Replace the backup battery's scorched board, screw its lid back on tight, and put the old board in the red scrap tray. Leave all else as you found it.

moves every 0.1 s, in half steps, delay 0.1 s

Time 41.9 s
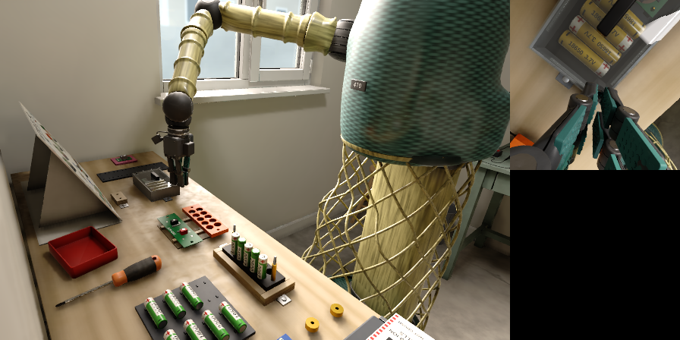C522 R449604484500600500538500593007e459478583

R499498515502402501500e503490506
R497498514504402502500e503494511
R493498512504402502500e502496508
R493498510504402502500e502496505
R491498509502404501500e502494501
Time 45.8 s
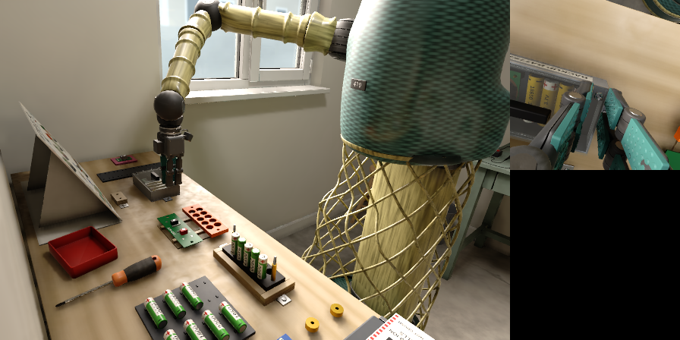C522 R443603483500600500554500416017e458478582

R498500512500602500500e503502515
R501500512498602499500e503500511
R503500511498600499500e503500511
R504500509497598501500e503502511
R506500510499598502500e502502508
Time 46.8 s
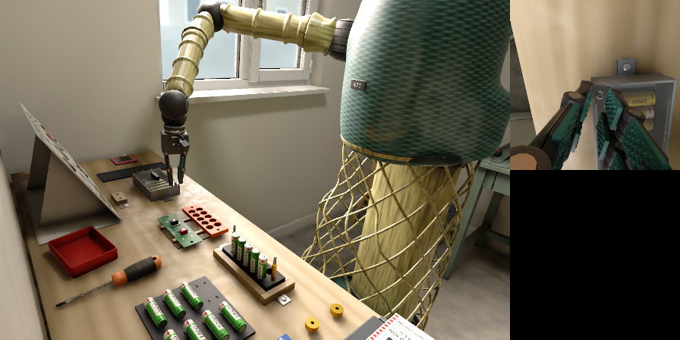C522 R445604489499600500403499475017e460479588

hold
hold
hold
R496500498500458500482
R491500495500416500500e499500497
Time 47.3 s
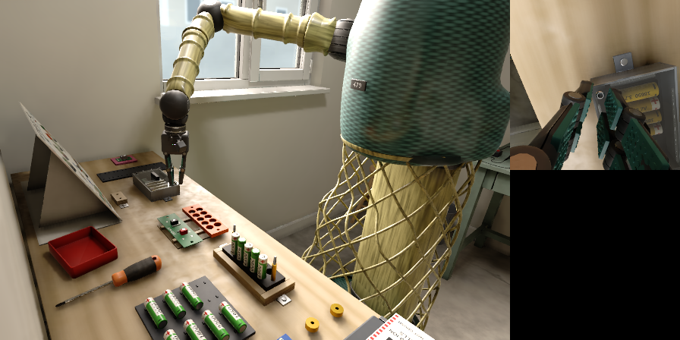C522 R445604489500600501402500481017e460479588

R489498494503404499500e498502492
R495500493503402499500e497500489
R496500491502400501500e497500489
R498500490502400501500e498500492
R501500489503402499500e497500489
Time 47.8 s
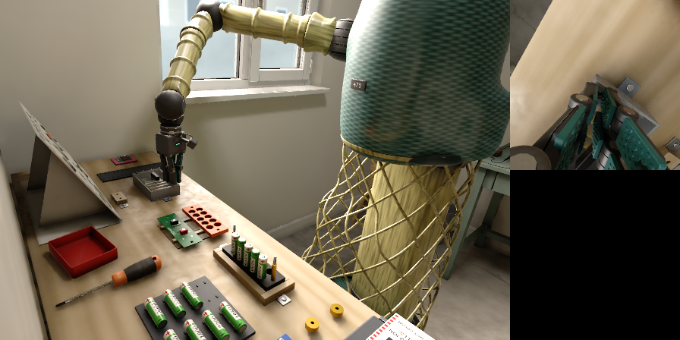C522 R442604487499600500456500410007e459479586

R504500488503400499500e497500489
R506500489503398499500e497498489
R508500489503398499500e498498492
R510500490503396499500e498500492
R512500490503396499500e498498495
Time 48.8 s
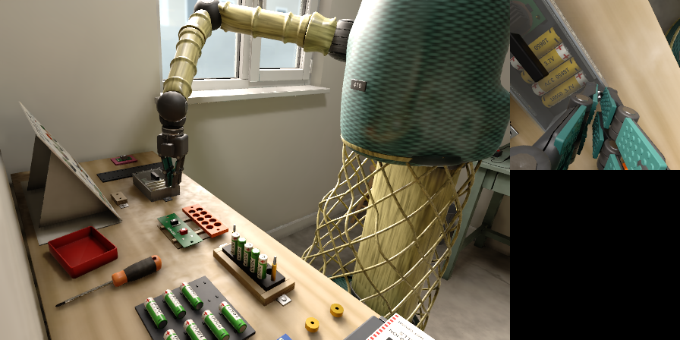C522 R445604482499600499600501491007e458478581

R515500506504396500500e501496503
R514500508504398500500e501494498
R513500509504398500500e502496505
R510500512504398500500e502496505
R507500513503400499500e502494508
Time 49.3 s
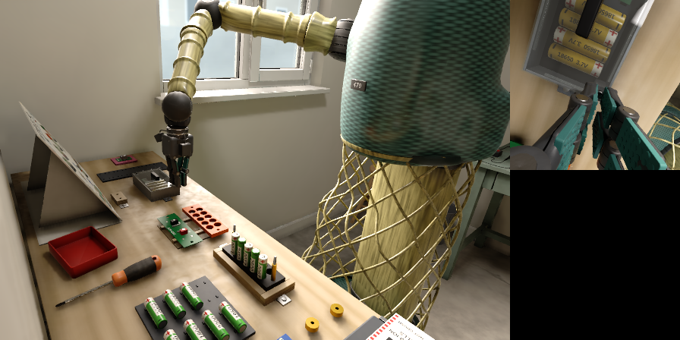C522 R449604483499600500563501578007e459477582

R506500514503400499500e503494504
R504500514504402500500e502496508
R500500513504402500500e502496508
R498500512503402499500e502496508
R496500512503402499500e502494508
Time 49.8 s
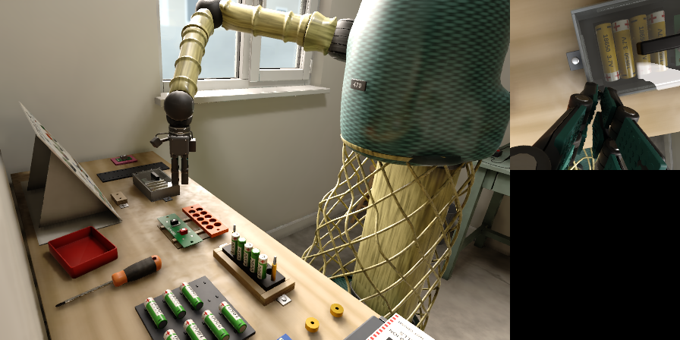C522 R449604486500600500473500596007e459476584

R494500511504402502500e502492501
R493500510504402502500e501496498
R492500507504402502500e501498503
R493500505502422501500e500498500
R497500501502460501500e499498497
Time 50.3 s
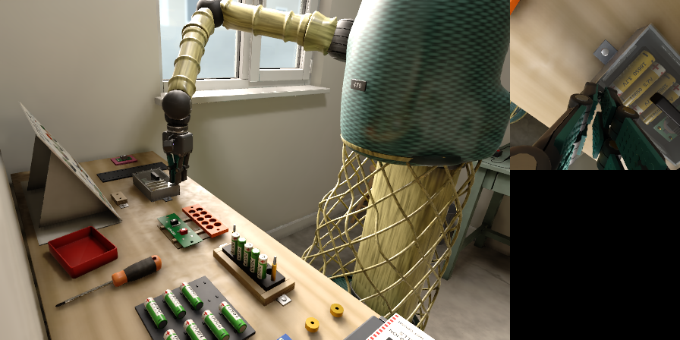C522 R447604489500600500407500537007e460475586

hold
hold
hold
R506500497500542500510
R510500494498584499500e499502497
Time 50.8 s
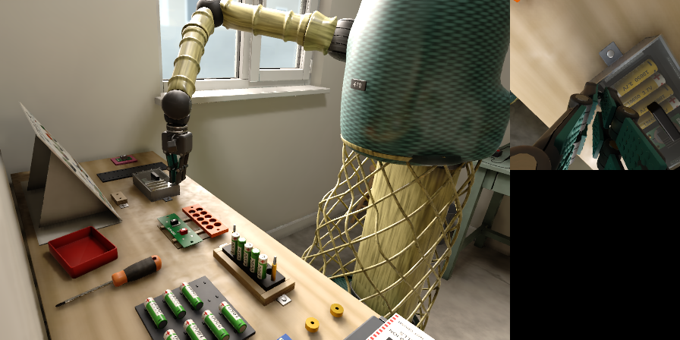C522 R447604489499600500405499532007e460475586

R511498492498596499500e499504497
R509498491498598499500e498502495
R506498489500598500500e497504496
R504500488500598500500e497506494
R502500488498598499500e497502489
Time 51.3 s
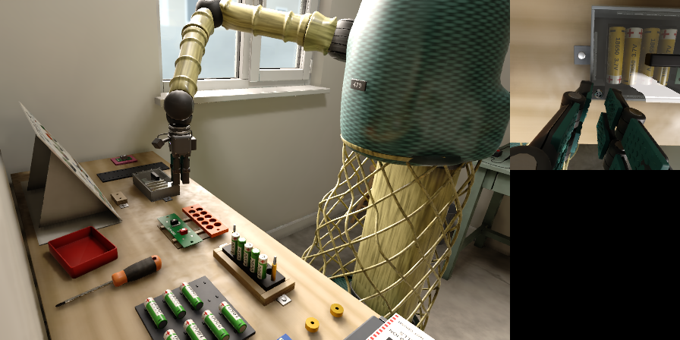C522 R449603486500600501468499595017e459476584

R501498489497598501500e498502495
R499498488499598502500e498502492
R497498489498598499500e498504492
R493498487498600499500e498502492
R491500491498602499500e498504492
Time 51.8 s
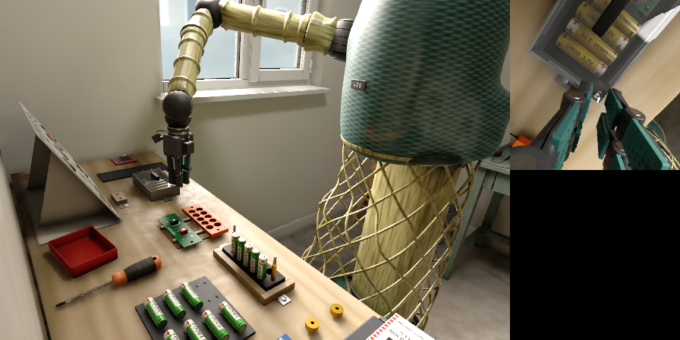C522 R449603483500600500558500581017e459477582

R490500493499602502500e497508496
R491500495499602502500e498508499
R490500497498602499500e499502497
R488500498498602499500e500498500
R488498501497602501500e501502503
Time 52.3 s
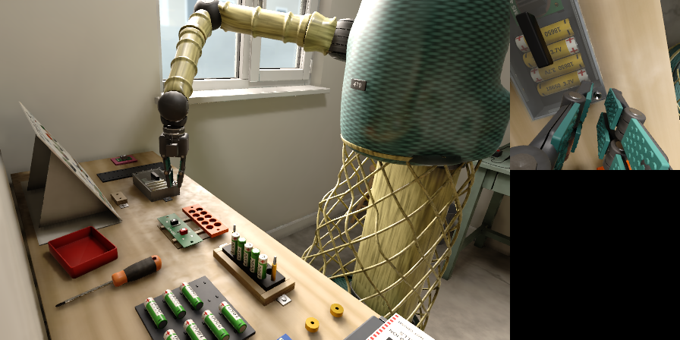C522 R446603482500600500600500498017e458478581

R491498504499602502500e501502503
R492500507498602499500e501502503
R492500507498602499500e502504510
R493500510500602500500e502502513
R496500512499602502500e502500508
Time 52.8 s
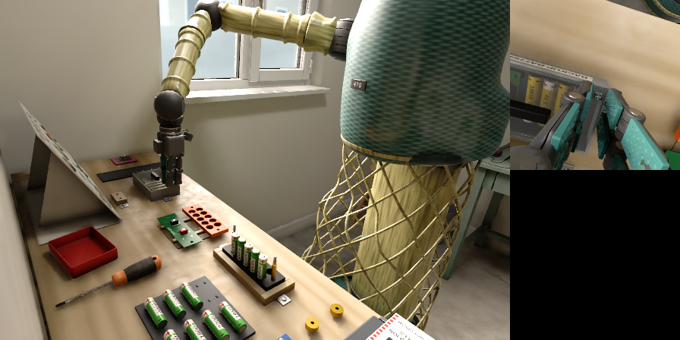C522 R443603483500600501554500416017e458478582

R498498512497602501500e504498514
R501498512497602501500e504500514
R503500511498600499500e502502508
R504502509498598499500e502500508
R506500510500598500500e502502508
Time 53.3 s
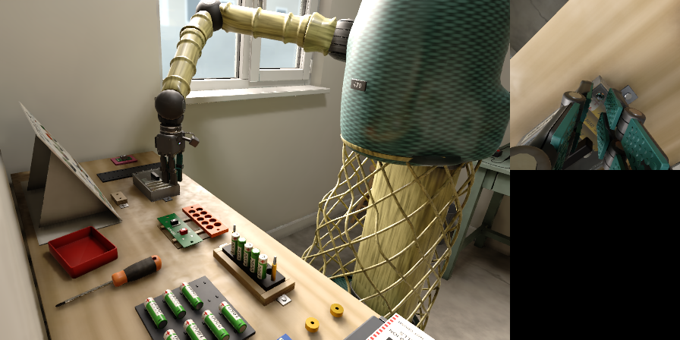C522 R443603487500600500461500408017e459478585

R509500509500598500500e502504508
R510500507497598501500e502502508
R512502504497598501500e502502513
R510502503498580499500e501504503
R506500501500540500500e501502503
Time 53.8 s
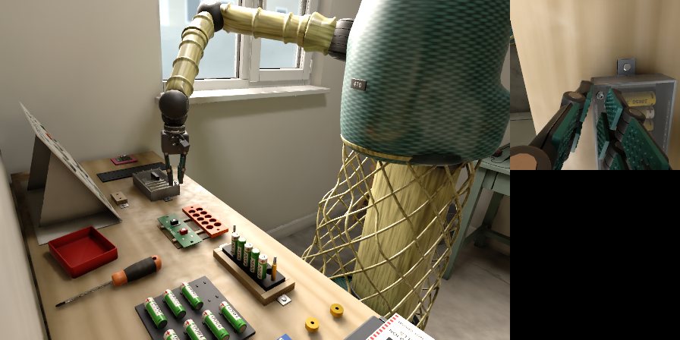C522 R445604489500600500403500475017e460479588

hold
hold
hold
R495500497500458500482
R491500495503416499500e498498492
R489498494503404499500e498500492
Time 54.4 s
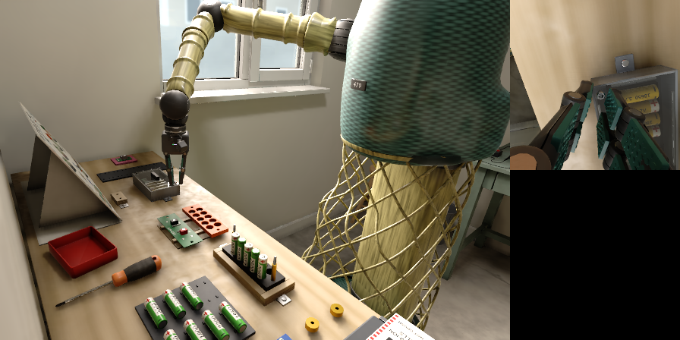C522 R445604489500600500404500473013e460479588

R495500493501402498500e498500492
R496498491500400500500e498500492
R498498490502400501500e498500492
R501498489502402501500e498500492
R504500488503400499500e497500489
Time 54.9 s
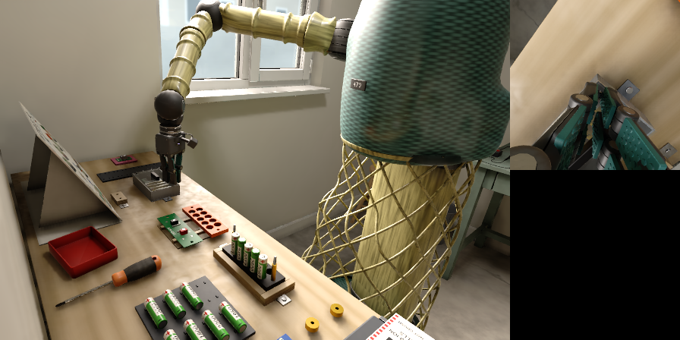C522 R442604486500600500465500406007e459479585

R506500489503398499500e497498489
R508500489503398499500e497500489
R510500490503396499500e498498492
R511500492503396499500e498496487
R513500493503398499500e498496490
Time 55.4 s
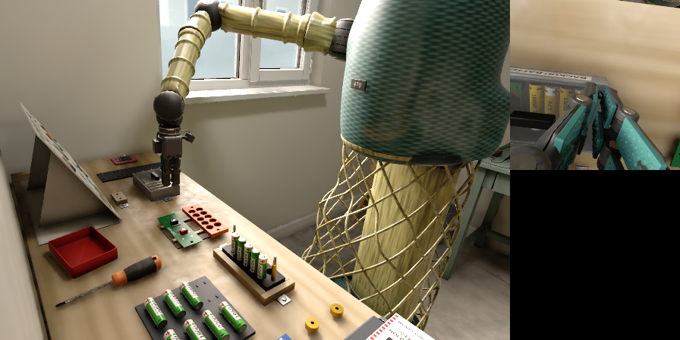C522 R443604483499600500557501418007e458479582

R514500496503398499500e499500497
R514500499503396499500e499498497
R515500501503398499500e500496500
R516500504503398499500e501496503
R515500506504398500500e501496503
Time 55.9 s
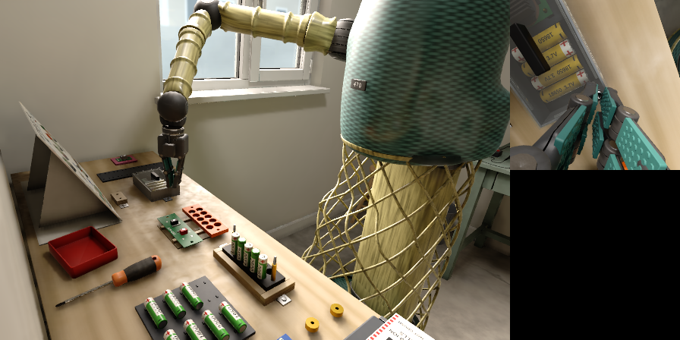C522 R446604481499600499600501501007e458478581

R514500508504398500500e501498503
R512500511504396500500e502496505
R510498512503398499500e503492504
R507498513504400500500e502494508
R504498514504400500500e502496508
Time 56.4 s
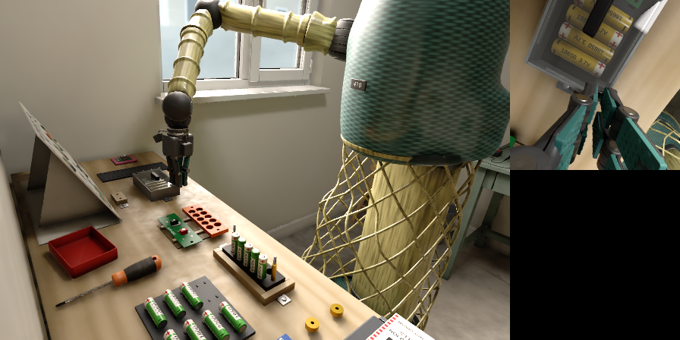C522 R449604483500600499555501584007e459477582

R502498513504402500500e502494508
R500498513503402499500e503492504
R498498512502402501500e503494504
R496498512504402502500e502494508
R494498511504402502500e502496501
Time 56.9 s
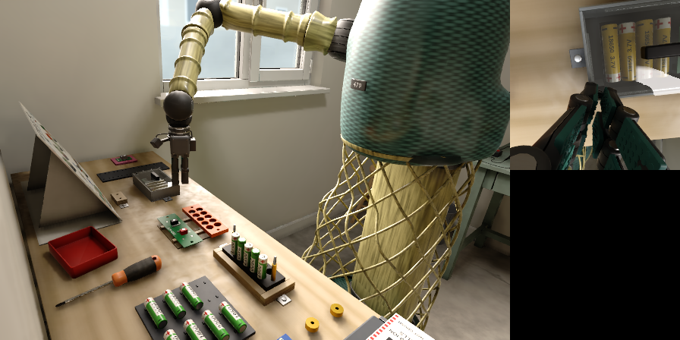C522 R449604487500600500464500593007e459476584

R493498510502402501500e502496501
R492498507502402501500e502496505
R493498505504422502500e500498500
R497498501502460501500e499498493
hold
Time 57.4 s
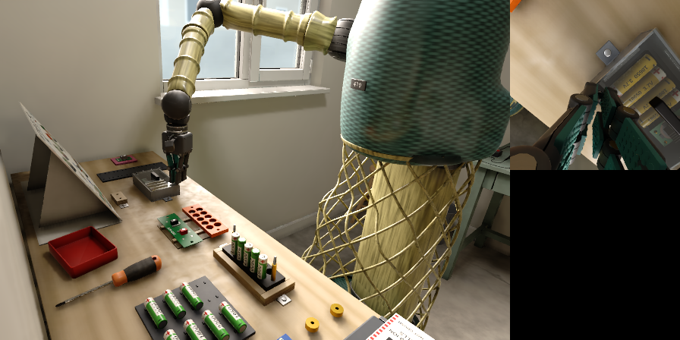C522 R447604489500600500405500532007e460475586

hold
hold
R506498497500542500510e499502497
R510498494500584500500
R511500492500598500500e498504499
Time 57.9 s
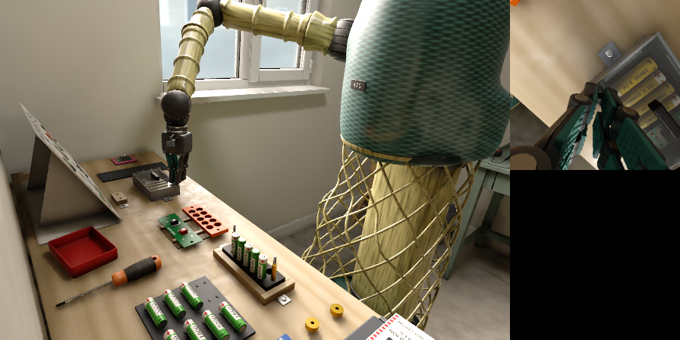C522 R447603489500600500408500540013e460475585

R509500491497598501500e499506502
R507500490497598501500e498500495
R506498489500598500500e497502489
R502498488500598500500e497506489
R499500488497598501500e498506492
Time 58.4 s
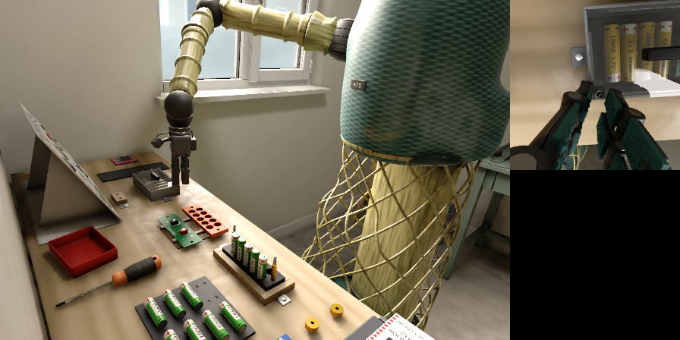C522 R449603486500600501477499597017e459476583

R498500490497598501500e498506492
R497498489498598499500e498504492
R495498488498600499500e498504492
R492498489500602500500e497504489
R490500493499602502500e498504492
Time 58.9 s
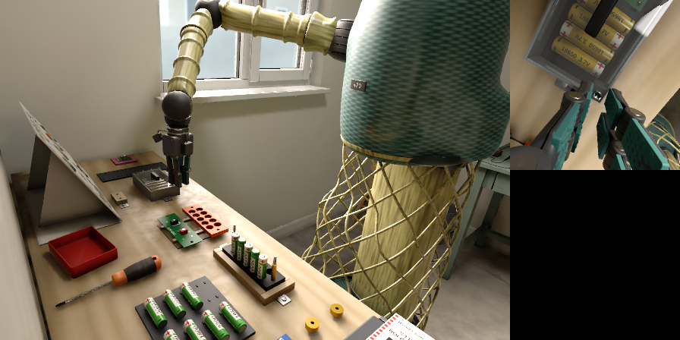C522 R449603483500600500566500575017e459477582

R489500494497602501500e499502497
R490500497498602499500e499504497
R489498499498602499500e500504504
R490500502497602501500e501504507
R488500505499602502500e500502500
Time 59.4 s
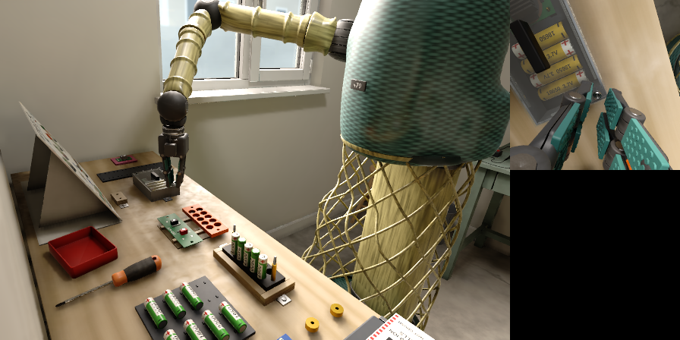C522 R446603482500600500599500488017e458478581

R490500506500602500500e501502503
R492498507498602499500e502498508
R493498510497602501500e502500508
R494498511497602501500e502502508
R499500511498602499500e503502515
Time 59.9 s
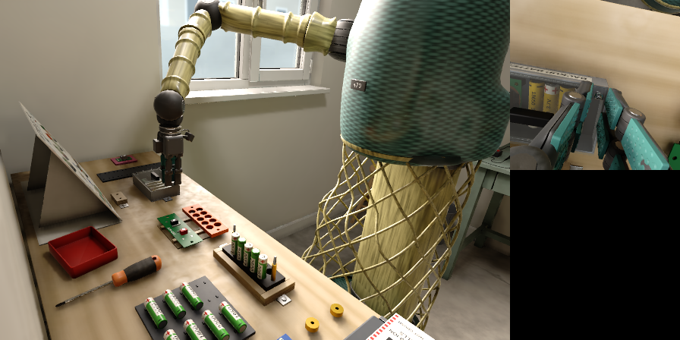C522 R443603484500600500545500411017e459478582

R501502512498602499500e503502515
R502502513500600500500e502500508
R506500510500598500500e503498511
R507498508499598502500e503502511
R509500509497598501500e503502511
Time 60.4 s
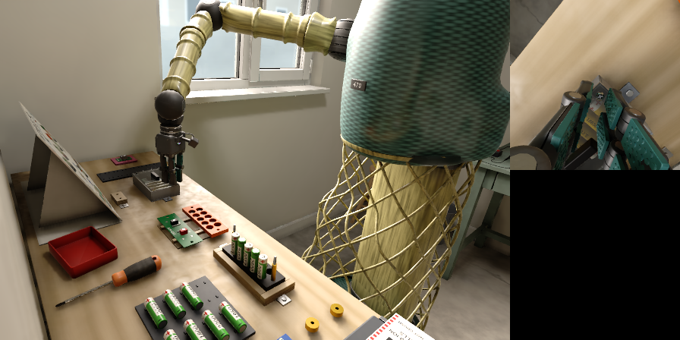C522 R443604487500600500453500412017e459478585

R510502507498598499500e502500508
R511500506498598499500e502502505
R511500501500578500500e501504503
R506500501500540500500
hold
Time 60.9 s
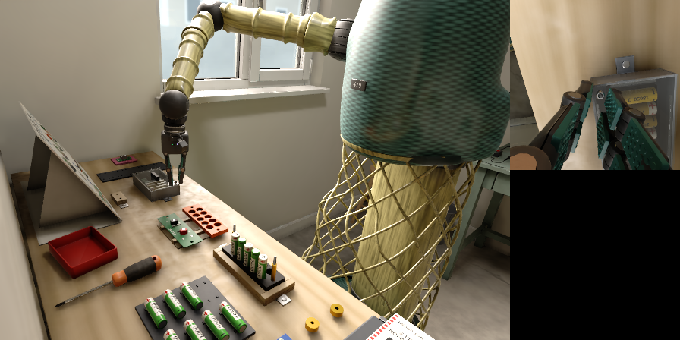C522 R445604489500600501402500480017e460479587

hold
hold
hold
R495498497500458500483
R491498495502416501500e498498492
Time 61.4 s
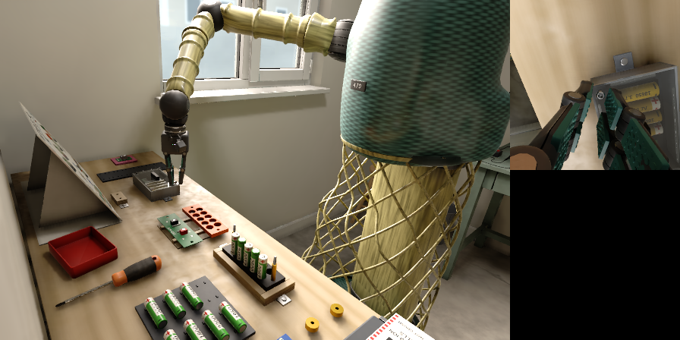C522 R445604489500600501402500481017e460479588

R490500493502404501500e497502496
R493500492500402500500e498500492
R493500492503402499500e498498492
R494498490502402501500e498500492
R498498490503402499500e498498492
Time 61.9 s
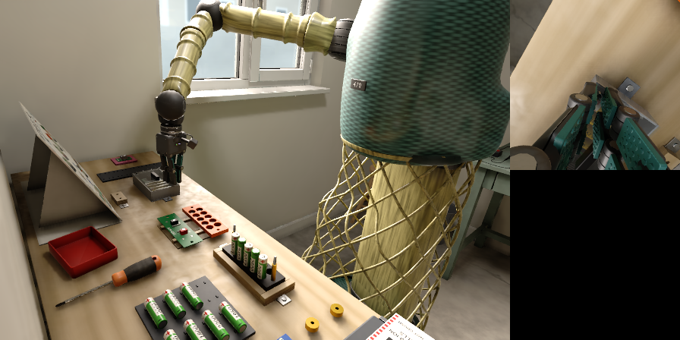C522 R443604487499600500456500410008e459479586

R501498489503400499500e497498489
R504498488503398499500e497498489
R506498489502398501500e497498485
R507498490502398501500e498498487
R509498491503398499500e498500495
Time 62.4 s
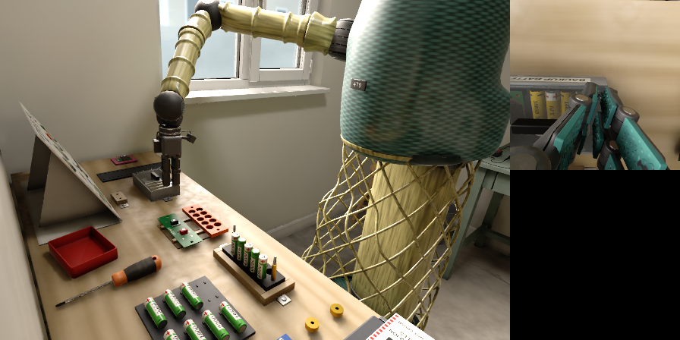C522 R443604483499600500549500413007e459478582

R513498493503398499500e498498495
R514498496503398499500e498496490
R515498497503398499500e499494493
R514498499503396499500e500498500
R515498501503396499500e500498500
